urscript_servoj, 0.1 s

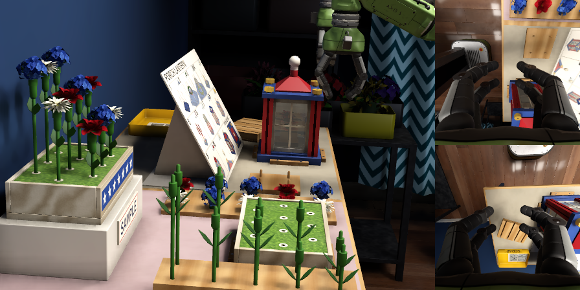R joints 6 -26 92 48 118 150 22, 468 -240 231, 0 0 -100, 1 100 0, 45, tips 19 -31 146, 18 30 147, -18 30 146, -18 -30 146. L joints 8 -25 87 54 114 154 -74, 464 252 227, 1 0 -100, 100 -1 1, 30, tips 18 23 146, 18 -23 146, -18 -23 146, -18 23 147. Torso joints 834. Base. Camera 608 1901 537, 8 -96 -26, -100 -9 3
servoj([0.1090, -0.4550, 1.5975, 0.8462, 2.0602, 2.6211, 0.3918]) # right
rq_move(164) # right
set_thumb([0.019, -0.031, 0.146]) # right
set_index([0.018, 0.030, 0.147]) # right
set_middle([-0.018, 0.030, 0.146]) # right
set_ring([-0.018, -0.030, 0.146]) # right
servoj([0.1436, -0.4357, 1.5105, 0.9441, 1.9957, 2.6965, -1.2946]) # left
rq_move(194) # left
set_thumb([0.018, 0.023, 0.146]) # left
set_index([0.018, -0.023, 0.146]) # left
set_middle([-0.018, -0.023, 0.146]) # left
set_ring([-0.018, 0.023, 0.147]) # left
set_torso([0.834])
set_base([0.000, 0.000, 0.0000])

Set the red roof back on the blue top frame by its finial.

servoj([0.1286, -0.4730, 1.5979, 0.8571, 2.0605, 2.6117, 0.3775]) # right
set_ring([-0.018, -0.030, 0.147]) # right
servoj([0.1434, -0.4352, 1.5096, 0.9444, 1.9957, 2.6958, -1.2938]) # left
set_middle([-0.018, -0.022, 0.147]) # left
set_ring([-0.018, 0.023, 0.146]) # left
set_base([0.000, 0.000, 0.0002])
